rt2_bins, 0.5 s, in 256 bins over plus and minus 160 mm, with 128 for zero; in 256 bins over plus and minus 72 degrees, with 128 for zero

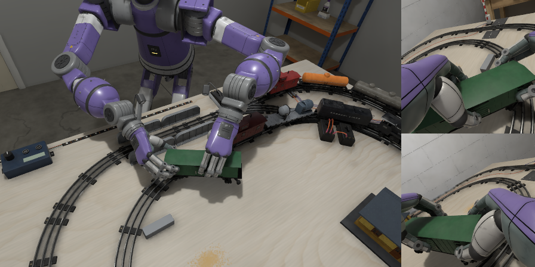R 608 256 85, -7 90 -44, 99 13 10, 46, tips 15 15 124, 20 77 125, 4 75 125, -13 74 122. L 600 338 94, 9 -21 -97, -100 -3 -8, 47, tips 15 -15 124, 21 -77 125, 4 -76 125, -13 -75 122. Camera 1046 378 642, -71 -10 -70, -20 98 7

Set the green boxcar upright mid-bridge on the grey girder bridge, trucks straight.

0 128 128 162 128 128 128 170 128 128 128 128 128 128 128 128 128 128 128 128 128 128 162 128 127 128 170 128 128 128 128 128 128 128 128 128 128 128 128
